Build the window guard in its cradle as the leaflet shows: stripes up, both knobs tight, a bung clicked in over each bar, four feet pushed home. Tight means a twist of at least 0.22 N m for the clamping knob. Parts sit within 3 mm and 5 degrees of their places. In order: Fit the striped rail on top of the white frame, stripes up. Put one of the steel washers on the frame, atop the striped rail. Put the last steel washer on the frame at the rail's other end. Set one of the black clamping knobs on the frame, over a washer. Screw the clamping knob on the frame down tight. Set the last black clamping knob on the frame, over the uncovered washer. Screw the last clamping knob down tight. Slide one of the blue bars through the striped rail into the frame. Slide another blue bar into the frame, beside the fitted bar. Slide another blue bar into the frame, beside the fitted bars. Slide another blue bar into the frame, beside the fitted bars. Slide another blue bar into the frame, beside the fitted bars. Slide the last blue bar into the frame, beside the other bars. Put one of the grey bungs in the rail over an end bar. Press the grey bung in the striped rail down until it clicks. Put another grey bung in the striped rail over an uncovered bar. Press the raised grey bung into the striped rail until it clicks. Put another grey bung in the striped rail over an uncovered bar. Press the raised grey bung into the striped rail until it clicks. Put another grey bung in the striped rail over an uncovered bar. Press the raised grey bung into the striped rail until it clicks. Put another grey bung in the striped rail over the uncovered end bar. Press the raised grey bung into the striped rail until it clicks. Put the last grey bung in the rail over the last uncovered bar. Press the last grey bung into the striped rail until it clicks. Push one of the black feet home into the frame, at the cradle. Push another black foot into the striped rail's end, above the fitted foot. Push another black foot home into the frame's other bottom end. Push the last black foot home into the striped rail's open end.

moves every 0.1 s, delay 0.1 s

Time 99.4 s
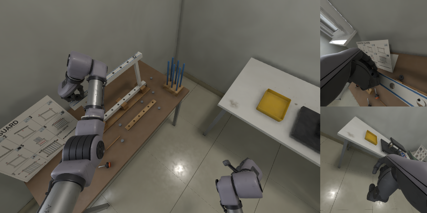C561 R595680267500600500584500554017t515524609i523569610m505544574r489540566l473537560e576648172 L402641338500600501599499514023t516472624i522436625m505432625r489460561l473463556e448616263 E494560

L500500498500556501500r500499497l500500498
L499500499501555501500
L499500498501555501500r500499498l500499498
L499500498501554501500
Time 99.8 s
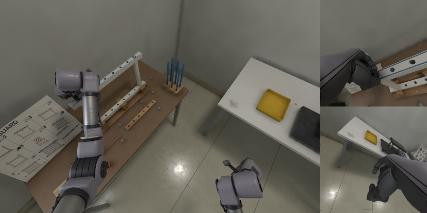C561 R595680267500600500584500554017t515524609i523569610m505544574r489540566l473537560e576648172 L403641338500600501574500433023t516472624i522436626m505432625r488459558l473462554e443630252 E494560

L499500498501555501500r500499498l500499498
L498500498501555501500
L498499498500556501500
L498499499500555500500t501471489r500499499l500499499
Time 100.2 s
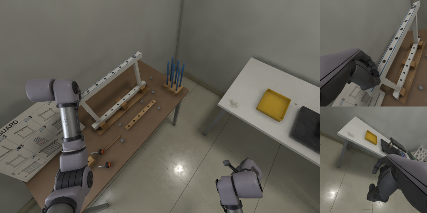C561 R595680266500600500584500554017t515524609i523569610m505544574r489540566l473537560e576647172 L403641338499600501516502401023t516472624i522435626m505432625r488458556l473461552e428631246 E494560

L498499499500556500500
L498499499501555500500
L498499500501555500500t500482495i499510497m500510497
L499499501500552499500t500497500i500502500m500502500
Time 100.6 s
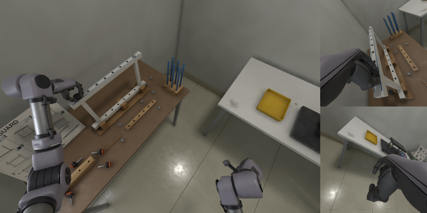C561 R595680266500600500584500554017t515524609i523569610m505544574r489540566l473537560e577647172 L402641337499600502434500425024t516472624i522436626m505432625r488457555l472461551e416619251 E494560

L499499501500547499500t501500500i500499500m500499500
L501500500500529499500t500500499
L502500500500508500500i500498500m500498500
L502500500500481500500t499499499i500498500m500498500
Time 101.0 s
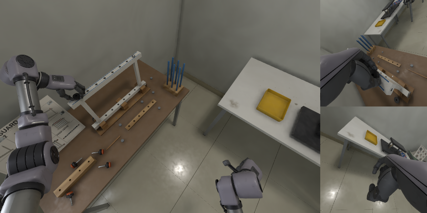C561 R595680267500600500584500554017t515524609i523569610m505544574r489540566l473537560e576648172 L402641337500600502409501459027t517475624i522435626m505431625r488457555l472461551e416605260 E494560

L501500500500461499500t499502500i500495500m500496500
L501500499500450498500t499505500i501491500m500493500r500502504l500501504
L501500500500446498500t498507500i501492500r500501505l501502505
L502500501500445499500t499505500m500497500r500501505l500502506
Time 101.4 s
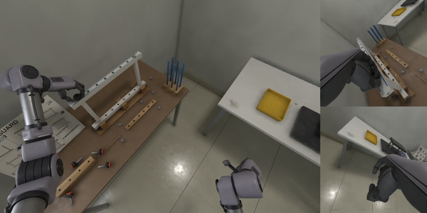C561 R595680266500600500584500554017t515524609i523569610m505544574r489540566l473537560e576647173 L402641337500600501450501413040t516480624i523426626m505425626r488459559l473462554e417623249 E494560

L502501501500444499500t499501500r500501506l500501505
L501500501500444499500m500501500r500501505
L500500501499444499500i500501500r500501504
L500500501499445500500
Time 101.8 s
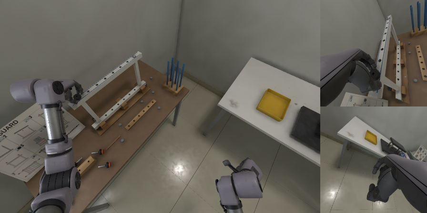C561 R595680266500600500584500554017t515524609i523569610m505544574r489540566l473537560e576648173 L402641337501600502527501404042t515481624i523425626m505425626r489460565l473463559e431632247 E494560

L501501501499445500500r500500501
L501501501498446500500
L500501502498444500500
L500500502498446500500
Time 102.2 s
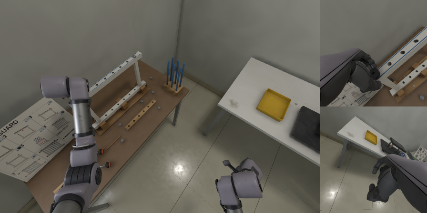C561 R595680267500600500584500554017t515524609i523569610m505544574r489540566l473537560e576648173 L402641338502600502587499450041t515481624i523425626m505425626r489460566l473463559e445628254 E494560

L500500501498445500500t500499501i500503500m500502500
L500500501498445500500t500496501i499506500m500505500
L500499501498448500500t500495500i499507500m500505500
L499498500499464500500t500494500i499507500m500505500
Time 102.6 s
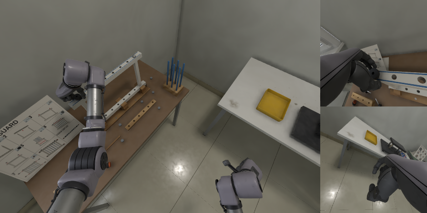C561 R595680266500600500584500554017t515524609i523569610m505544574r489540566l473537560e576648172 L402641338501600502599498515036t515479625i523429626m505428626r489460566l473463559e447611267 E494560

L499499499499484501500t500494500i500502500m500506500
L500501498t500495500m500501500
Lt500499499i500502499m500501499
Lt501489497i499508498m500505498r500500499
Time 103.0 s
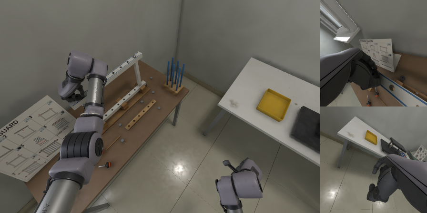C561 R595680267500600500584500554017t515524609i523569610m505544574r489540566l473537560e576648172 L402641338500600501593499537028t515474625i522433626m505431626r489460566l473463559e447606269 E494560

Lt502478493i499514496m500512495r500500497l500500498
Lt503472490i499516495m500514494
L500500500500501500500t502478493i499511497m500510496r500500497l500500497
L501500500500517500500r500500497
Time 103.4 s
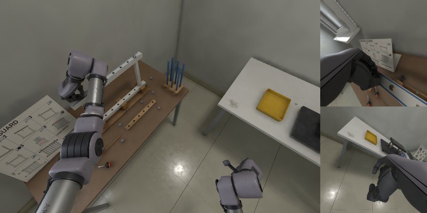C561 R595680267500600500584500554017t515524609i523569610m505544574r489540566l473537560e576648172 L402641338500600501594499535024t515473624i522435625m505433625r489460562l473463557e447606269 E494560

L501500500500538500500m500510497l500500498
L502500499501552500500t502478493i499512496m500511496r500500497l500500498
L501500499501555501500t502475491i499514495m500512495r500499497l500500498
L500500499501556501500t502472490i499515495m500514495l500499498
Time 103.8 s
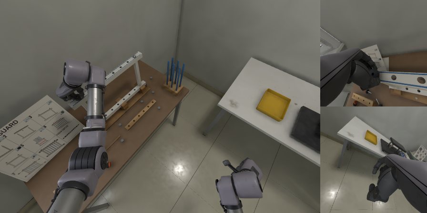C561 R595680266500600500584500554017t515524609i523569610m505544574r489540566l473537560e576647173 L403641338501600501597499475023t515473624i522436625m505433625r488459559l473463554e447623259 E494560

L499500499500555501500t502470489i499516495r500499498l500499498
L499499499500554501500r500499498l500499498
L499499499501555501500
L499499498501555500500
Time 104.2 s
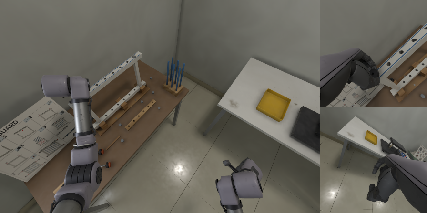C561 R595680267500600500584500554017t515524609i523569610m505544574r489540566l473537560e576648172 L403641338500600501552501414023t515472624i522435625m505433625r488458556l473462552e438631249 E494560

L498499498501555500500m500515494r500499499l500499499
L498499499500554500500
L498499499500555500500
L498499500500555500500
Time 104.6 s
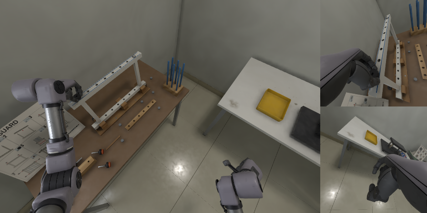C561 R595680266500600500584500554017t515524609i523569610m505544574r489540566l473537560e577647172 L403641337499600501477500403023t515472624i522436625m505433625r488457556l472461551e422628247 E494560

L498499500500555499500t502475491i499514496m500513495l500499500
L498499500500554499500t501489497i500506498m500506498
L499499501500552499500t501500500i500499500m500499500l500501500
L500499501500538499500t501500500l500501500
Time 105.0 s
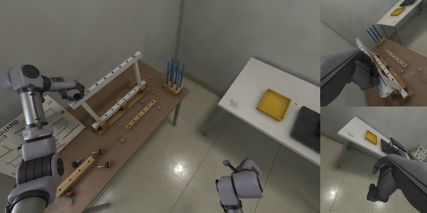C561 R595680266500600500584500554017t515524609i523569610m505544574r489540566l473537560e576647172 L402641337499600501417500445025t515474624i522435625m505433625r488457556l472460551e416611257 E494560

L501499500500520499500t499500500i500499500m500499500
L501500499500494500500i500499500m500498500
L502500500500471500500t498500499i500497500m500497500
L502500500499457499500t499504499i501493500m500494500r500501502l500500502
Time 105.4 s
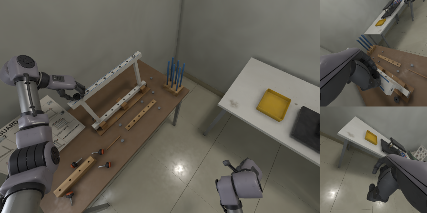C561 R595680266500600500584500554017t515524609i523569610m505544574r489540566l473537560e576648172 L402641337499600502417500444029t515476625i522434625m505430625r488457556l472461551e416611257 E494560

L501500500500449498500t499507499i501491500m500493500r500502506l500501505
L501500500500446498500t500506500m500495500r500503507l500502505
L501501500500444499500t500503501m500499500r500502506l500501505
L502500501500445499500t501500501r500501505l500500504
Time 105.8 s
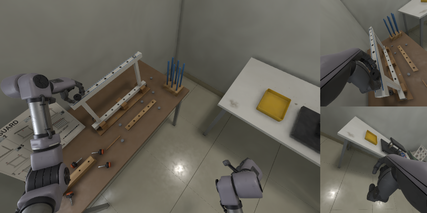C561 R595680266500600500584500554017t515524609i523569610m505544574r489540566l473537560e576648173 L402641337500600501476501403043t514482624i523425626m505424625r489460562l473463557e421627247 E494560

L501500502500445500500
L500500501499445500500
L500501501499444500500i500501500
L501501501499445500500
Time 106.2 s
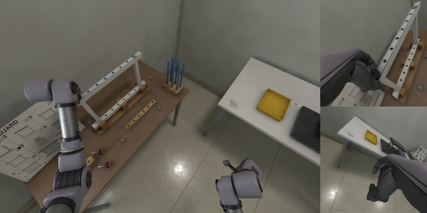C561 R595680267500600500584500554017t515524609i523569610m505544574r489540566l473537560e576648173 L402641338501600502551501414042t515481625i523425626m505425625r489460566l473462559e437631249 E494560

L501501501499445500500
L501500502498446500500
L500500502498444500500
L500500501498446500500
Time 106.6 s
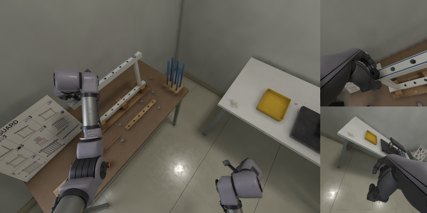C561 R595680267500600500584500554017t515524609i523569610m505544574r489540566l473537560e576648173 L402641338501600502599499484041t515481625i523426626m505425625r489460566l473462559e447623258 E494560

L500500500498446500500
L499499500498452500500
L499498500499472500500
L500499499
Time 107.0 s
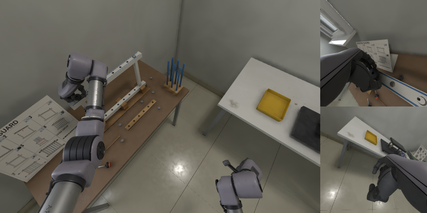C561 R595680267500600500584500554017t515524609i523569610m505544574r489540566l473537560e576648172 L402641338501600502593499536041t515481625i523426626m505425625r489460566l473462559e447606269 E494560

hold
hold
Lt500497500i500503500m500503500
Lt500494500i499505500m500505500
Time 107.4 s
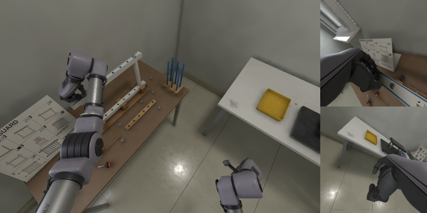C561 R595680267500600500584500554017t515524609i523569610m505544574r489540566l473537560e576647173 L402641338501600501593499537040t515481625i523426626m505426625r489460566l473462559e447606269 E494560

L500501500i499505500m500505500
Lt500494500i499506500m500505500
Lt500495500i499506500m500505500
Lt500495500i500501500m500501500
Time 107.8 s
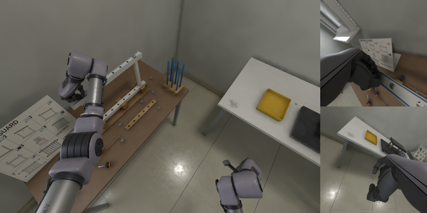C561 R595680267500600500584500554017t515524609i523569610m505544574r489540566l473537560e576648172 L402641338501600501593499537028t515474625i522431626m505431626r489460566l473462559e447606269 E494560

Lt501490497i500506498m500504498
Lt502476492i499513496m500511495r500499498l500500498
L500500500t504465485i498520493m500518492r500500497
Lt504464484i498520493m500518492l500500497
Li498521493m500518493r500500497
Lt503466485r500500497l500500498
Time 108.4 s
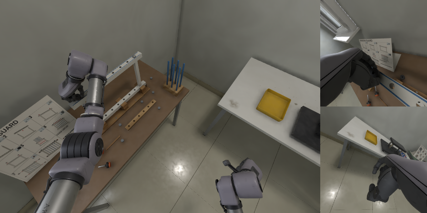C561 R595680267500600500584500554017t515524609i523569610m505544574r489540566l473537560e576648172 L402641338501600501593499537024t516471624i522433625m505432625r489460563l473462557e447606269 E494560

L500499500500504500500t502474490i499516495m500514495l500500498
L500499500500517501500t502475491i499515496m500513495r500499497l500500498
L500499500500529501500i499514496l500499498
L501499499500535501500r500499497l500499498
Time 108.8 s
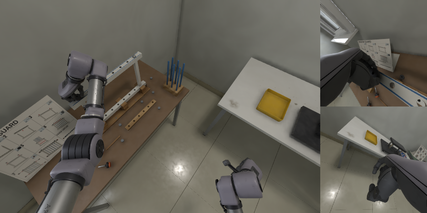C561 R595680267500600500584500554017t515524609i523569610m505544574r489540566l473537560e576648172 L402641338500600501597499522025t515472624i522433625m505432625r488459559l473462554e448613265 E494560

L500499500501535500500t503472489i499516495m500515494l500499498
L500499500501536501500t503468487i499518494m500516493r500499498l500499498
L500499500500536501500t504465485i498520494m500518493
L500499500500536501500i498520493r500499499l500499499
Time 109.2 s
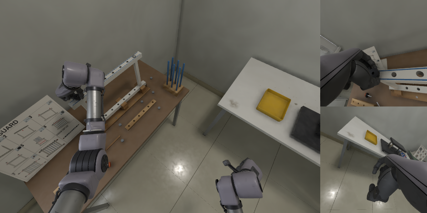C561 R595680266500600500584500554017t515524609i523569610m505544574r489540566l473537560e576648173 L403641338500600501594500467024t515472624i522433625m505432625r488458556l472460552e447625257 E494560

L500499500500536500500t503473490i499516495m500514495r500499499l500499499
L500499499501536500500t503475491i499514496m500513495
L500499500501536500500t503474491m500514495
L500499500501536501500t502472489i499516495m500514494
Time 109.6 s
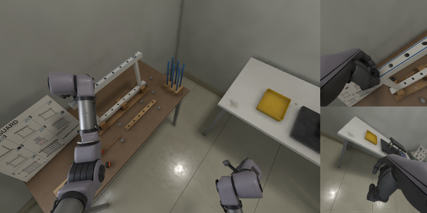C561 R595680266500600500584500554017t515524609i523569610m505544574r489540566l473537560e576647173 L403641338500600501566501425025t516472624i522433626m505432625r488457555l472459551e441631251 E494560

L500499500500536501500
L500499500500536500500t502468487i499518494m500516493
L500498500500533500500t502465485i498520493m500518493
L500498500501526500500
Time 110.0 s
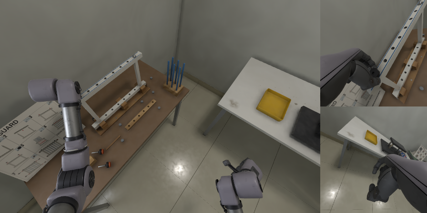C561 R595680266500600500584500554017t515524609i523569610m505544574r489540566l473537560e577647173 L402641337500600501523501403024t517472624i522432626m505434625r488457555l472459551e431631247 E494560

L501498501501517500500t501464484m500516493
L501499501501513499500
L501499501500512499500
L500499501500512500500
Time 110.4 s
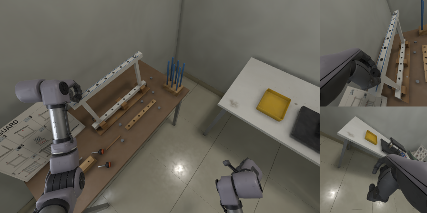C561 R595680266500600500584500554017t515524609i523569610m505544574r489540566l473537560e576647173 L402641337500600501502501400024t518472624i522432626m505435625r488457555l472459551e426630246 E494560

L501498501500512500500
L501498501501513500500
L500498501501513500500
L500499501500513500500
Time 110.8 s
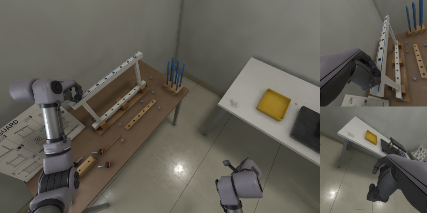C561 R595680266500600500584500554017t515524609i523569610m505544574r489540566l473537560e576647173 L402641337500600502485502401023t518472624i522432626m505435625r488457555l472459551e423629246 E494560

L500499501500513500500t498465484i498521492
L500499501500497500500
hold
hold
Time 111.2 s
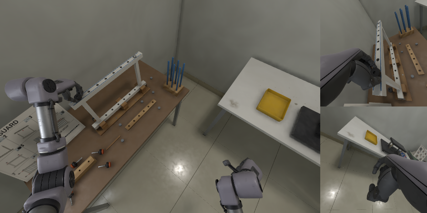C561 R595680266500600500584500554017t515524609i523569610m505544574r489540566l473537560e576648173 L402641337500600501484501401023t517472624i522432625m505435625r488457555l472459551e423629246 E494560

hold
hold
hold
Lt498478493i499513497m500509497
Lt500496499i500502499m500502499
